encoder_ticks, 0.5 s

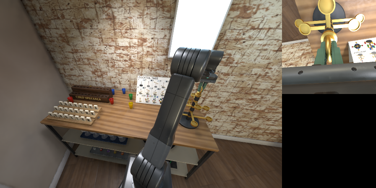R joints 28 37 52 0 91 -22, 544 -327 1117, 1 0 -100, 10 99 0, 9. Torso joints 429. Base. Head 9 36. Camera -82 12 1487, 80 12 -58, 15 -99 0
2362,2465,2642,2048,3080,1799,9,429,0,0,2048,2145,2452

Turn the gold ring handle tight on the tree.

2361,2469,2637,2044,3088,2491,0,429,0,0,2048,2145,2452
